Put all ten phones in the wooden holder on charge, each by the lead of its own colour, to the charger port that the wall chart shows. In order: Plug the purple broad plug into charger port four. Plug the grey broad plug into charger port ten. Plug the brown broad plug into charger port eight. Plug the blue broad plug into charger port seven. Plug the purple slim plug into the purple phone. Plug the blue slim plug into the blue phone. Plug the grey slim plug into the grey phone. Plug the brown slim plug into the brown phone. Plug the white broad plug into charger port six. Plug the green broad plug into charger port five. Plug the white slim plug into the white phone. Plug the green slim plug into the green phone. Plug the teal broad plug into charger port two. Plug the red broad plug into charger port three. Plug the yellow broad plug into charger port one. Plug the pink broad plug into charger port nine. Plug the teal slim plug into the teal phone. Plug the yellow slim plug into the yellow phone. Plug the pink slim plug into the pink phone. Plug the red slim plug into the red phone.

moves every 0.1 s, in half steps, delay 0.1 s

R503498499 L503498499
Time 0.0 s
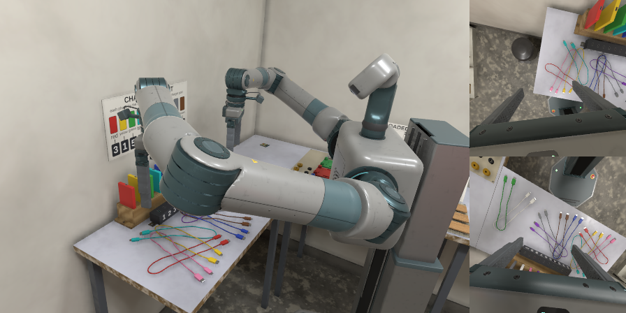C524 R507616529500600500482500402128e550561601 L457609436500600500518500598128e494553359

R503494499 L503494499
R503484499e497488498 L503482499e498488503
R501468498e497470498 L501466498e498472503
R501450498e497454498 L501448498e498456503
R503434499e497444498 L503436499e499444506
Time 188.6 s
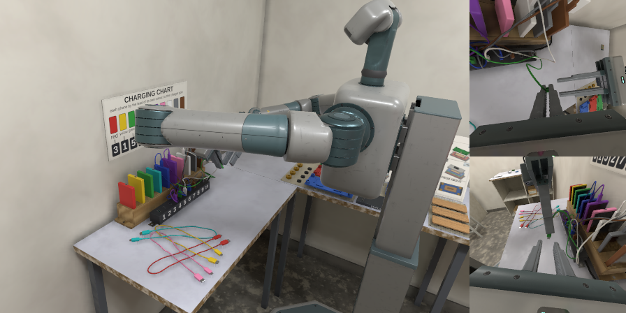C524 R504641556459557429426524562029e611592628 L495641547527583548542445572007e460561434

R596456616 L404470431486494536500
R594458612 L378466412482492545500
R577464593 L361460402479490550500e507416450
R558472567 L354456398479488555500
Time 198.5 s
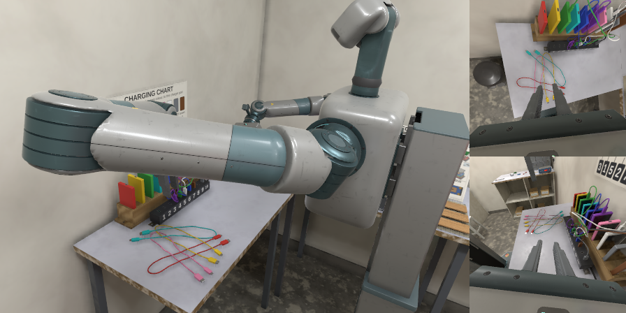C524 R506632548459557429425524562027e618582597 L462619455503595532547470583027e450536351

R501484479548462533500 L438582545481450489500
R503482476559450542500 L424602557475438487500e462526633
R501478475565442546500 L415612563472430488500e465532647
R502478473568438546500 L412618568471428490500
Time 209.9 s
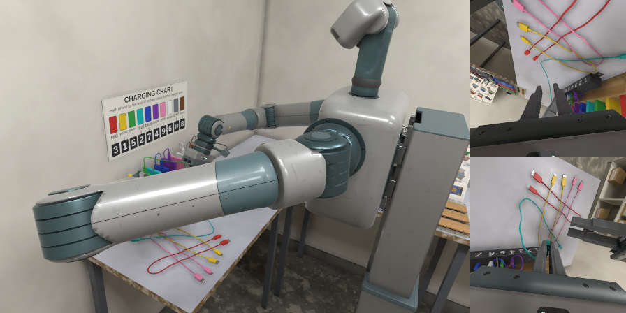C524 R464648493467591473458460419007e546593574 L472647473536567565410544505030e448571350

R422522572572516516500e413466431 L531514476446442470500e474396571
R431522561564514513500 L531514476448442474500
R442524549554512511500 L531514476452440476500e487440560
R458530538537508508500 L531512476452438478500e492488537
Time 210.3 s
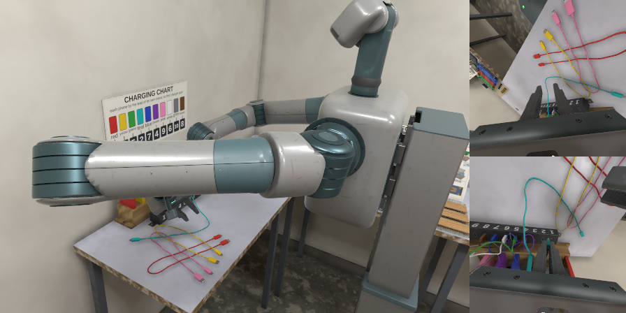C524 R450653505459590514452492413007e530587562 L476650469529580553426553460030e444552362

R470534526523506504500 L531512476452436478500e494528522
R482534517512502503500 L532514477451430480500e492550516
R488532512 L533516476450422482500e491546534
R496522507 L534516474450416486500e488528551
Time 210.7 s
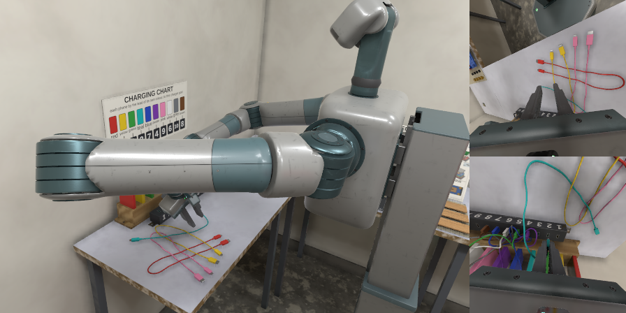C524 R446658508458588524450500413007e527588558 L480652466523588541449547428030e444555364

R498510503 L535514472451412489500e487516564
L535514472453410493500e486514573
L536514471455408497500e489512584
L536514471458406500500e490510590
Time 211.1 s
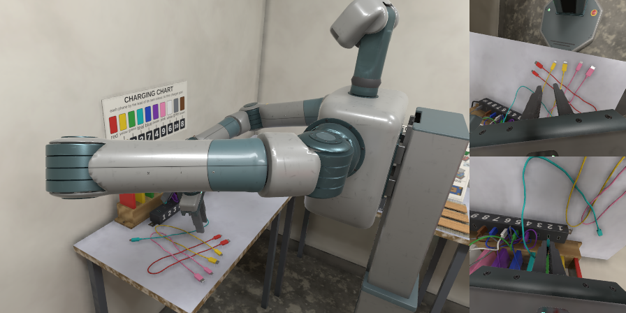C524 R445660509458587524450500413007e527589557 L486655461513596525492526404030e442559372

L536514471460406504512
L535514472464414506500
L534518474470426508500
L530526478480446506500
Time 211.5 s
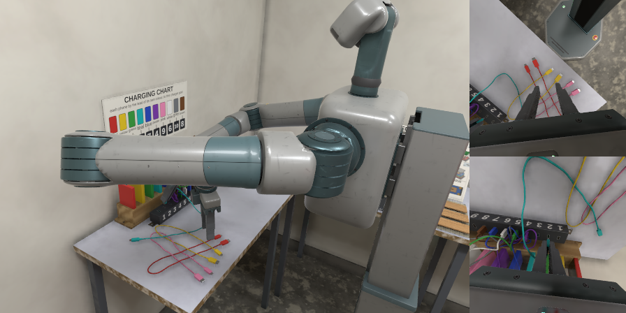C524 R445660509458587524450500413007e527589557 L491657457503600508540506408042e441562386

L524534484487466506500
L515536490493482503500
L509532496
L505520499
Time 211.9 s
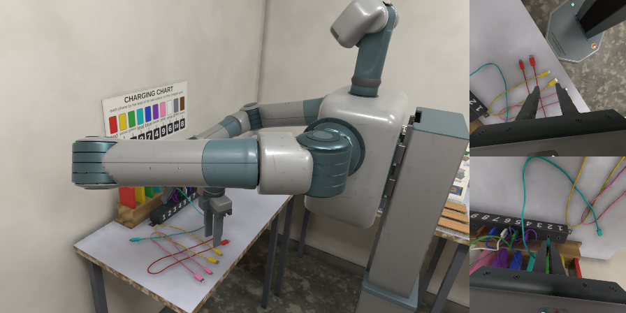C524 R445660509458587524450500413007e527589557 L494662454500600501557501418042e441567394

hold
hold
hold
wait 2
R502510501
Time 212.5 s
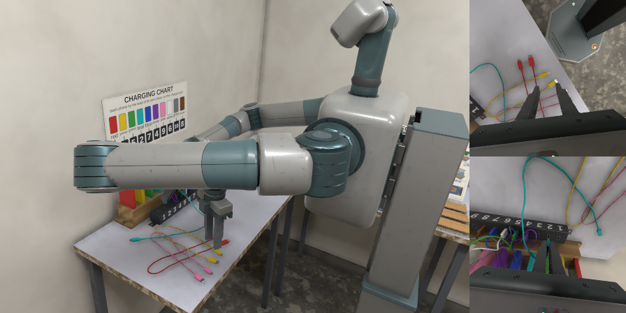C524 R445660509458587524450500413007e527589557 L494664454500600501557501418042e441570394

R499520502
R499524502
R500518500
R504510500
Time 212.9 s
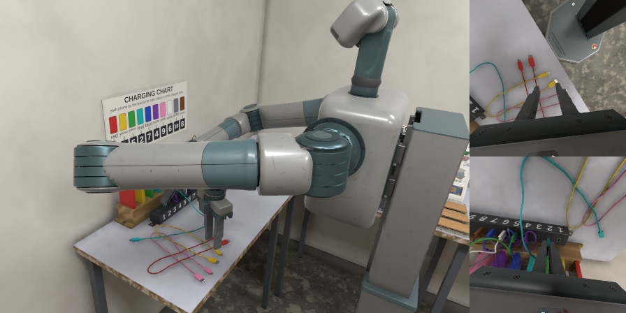C524 R445663509458587524450500413007e527590557 L494664454500600501557501418042e441570394

hold
R507502500
R507502497
R507502497498500496500
R507502497495500490500
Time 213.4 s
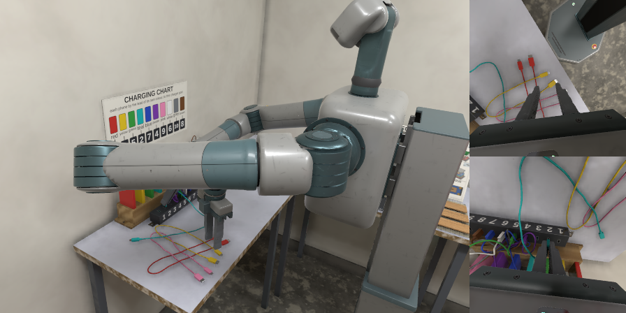C524 R445664509457587524450500413007e528591557 L494664454500600501557501418042e441570394

R503504499489500479500
R501504503484500472500
R499506502483500474500
R499508502486500480500
